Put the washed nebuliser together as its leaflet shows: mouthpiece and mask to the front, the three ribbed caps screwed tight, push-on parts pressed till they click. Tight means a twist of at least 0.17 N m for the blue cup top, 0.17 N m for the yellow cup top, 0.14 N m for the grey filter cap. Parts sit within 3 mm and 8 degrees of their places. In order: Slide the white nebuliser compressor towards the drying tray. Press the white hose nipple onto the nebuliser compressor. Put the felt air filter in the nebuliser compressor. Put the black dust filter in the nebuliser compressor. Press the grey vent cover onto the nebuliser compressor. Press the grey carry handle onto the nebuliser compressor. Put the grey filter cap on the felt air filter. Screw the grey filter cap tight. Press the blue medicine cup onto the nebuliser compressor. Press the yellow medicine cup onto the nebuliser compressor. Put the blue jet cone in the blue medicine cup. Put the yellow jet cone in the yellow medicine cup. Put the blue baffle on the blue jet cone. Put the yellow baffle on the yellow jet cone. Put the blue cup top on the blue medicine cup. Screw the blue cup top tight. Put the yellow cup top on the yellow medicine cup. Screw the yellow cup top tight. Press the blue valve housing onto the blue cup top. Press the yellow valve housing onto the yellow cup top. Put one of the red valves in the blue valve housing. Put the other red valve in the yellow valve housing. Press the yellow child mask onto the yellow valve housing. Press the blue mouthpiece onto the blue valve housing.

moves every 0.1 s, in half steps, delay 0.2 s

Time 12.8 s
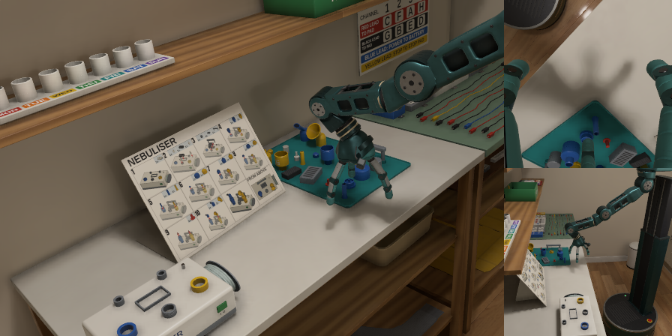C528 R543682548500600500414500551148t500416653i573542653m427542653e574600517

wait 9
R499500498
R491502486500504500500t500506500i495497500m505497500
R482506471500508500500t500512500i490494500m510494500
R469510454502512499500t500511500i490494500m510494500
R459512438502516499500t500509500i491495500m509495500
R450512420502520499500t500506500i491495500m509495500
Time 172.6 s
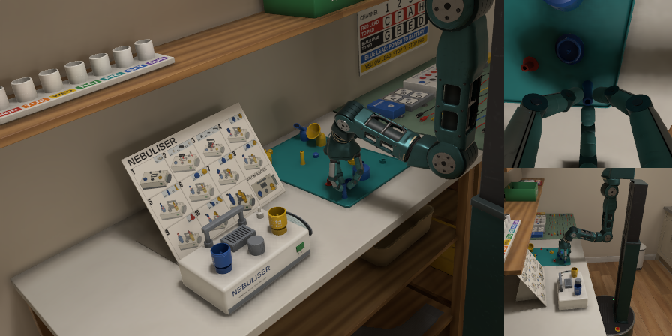C528 R539696578500600500528500404013t500485653i513507653m487508653e593650519

Rt500502499i497498499m502499499
Rt500505497i493496496m506496496
Rt500508495i489494493m510494493
R500498500t500510495i488493492m512493493
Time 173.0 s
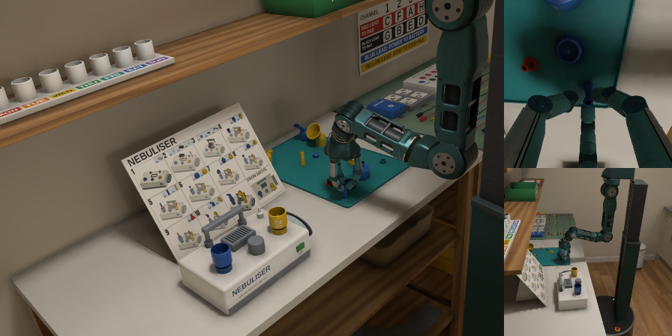C528 R539696578500600500528500404010t500487653i511506654m488507653e593650519

R500484500
R499468498m511494494
R493448497
R487436489500496500500
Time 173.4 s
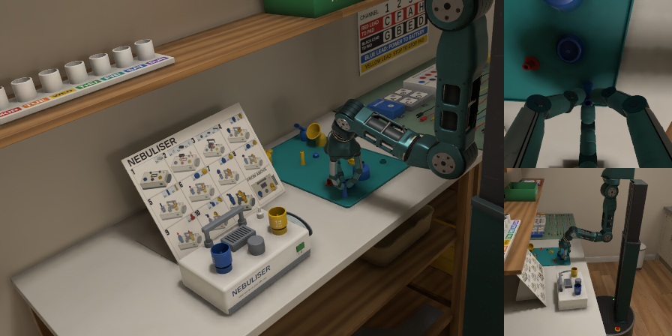C528 R539692578500600500528500404008t500487653i510506653m489506652e593650519

R468434470500486500500
R447438451501478502500
R434448437500474500500
R429458429498472501500
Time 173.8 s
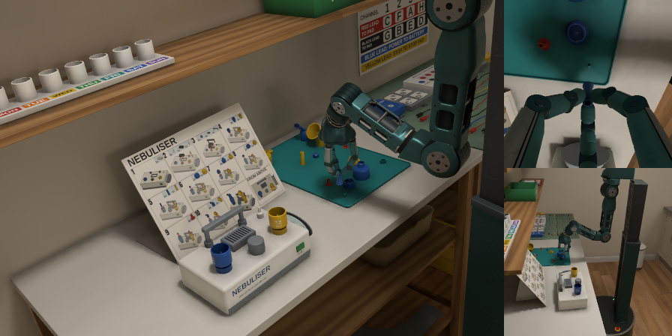C528 R534681574499600501534501406008t500487653i510506653m489506652e590650521

R428464427498472501500
R426466425498472501500
R426468425497474499500
R425470424497474499500
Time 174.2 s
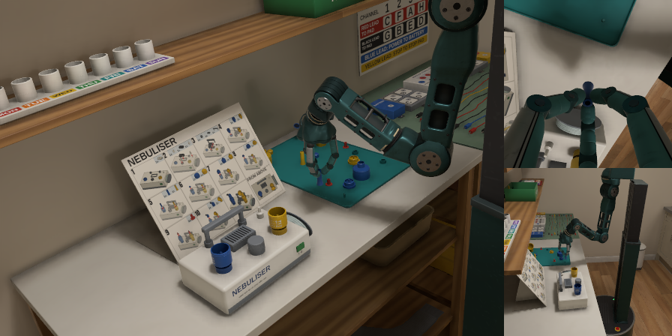C528 R519672559499600501552501415008t500487653i510506653m489506652e583649523

R427470423499474498500
R429472422499474498500
R429474422498476501500
R431476421498476501500
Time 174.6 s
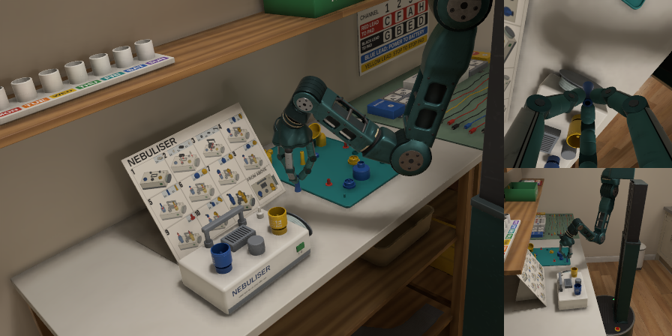C528 R501664541500600500569500428008t500487653i510506653m489506652e567646522

R431478418499476498500
R431480418499474498500
R428484417499474498500
R430486419500476500500
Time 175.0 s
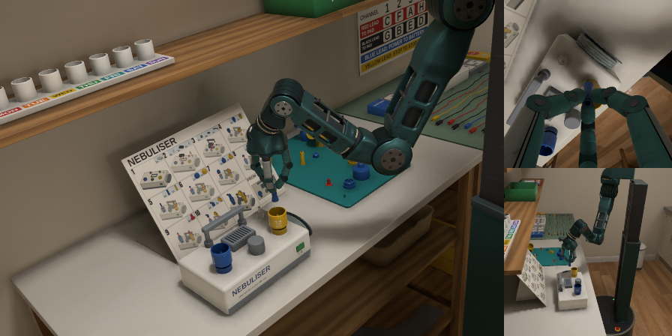C528 R487660523502600500581499442008t500487653i510506653m489506652e554640516

R430486416500476500500
R435486416500474500500
R435488416499474503500
R438494418498474504500
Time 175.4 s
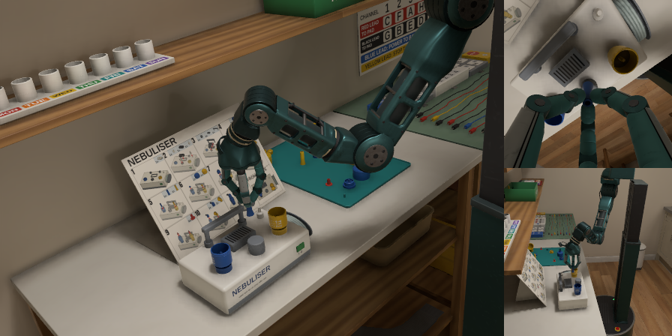C528 R474657508503600501590498455008t500487653i510506653m489506652e545635511

R447502429498478504500
R457512442498482504500
R473522463498488504500
R487528482
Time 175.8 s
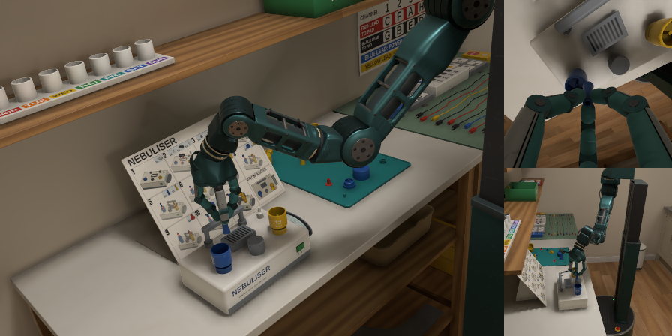C528 R460657490501600501596499473008t500487653i510506652m489506652e535625502

R497518495
hold
R501500502
hold
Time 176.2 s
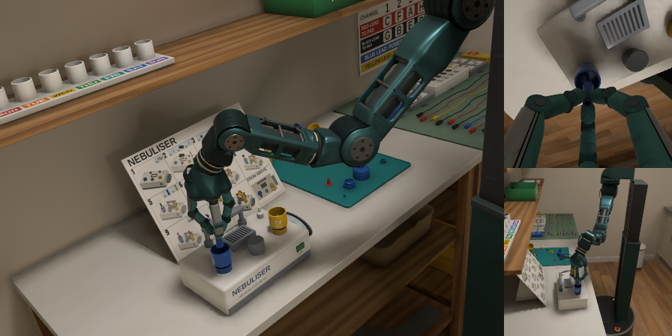C528 R459661488500600500597500476008t500487653i510506652m489506652e535625502

R500502500
R500508500
R501516502499498503500
R499520503
R501522502i490493494m510493494
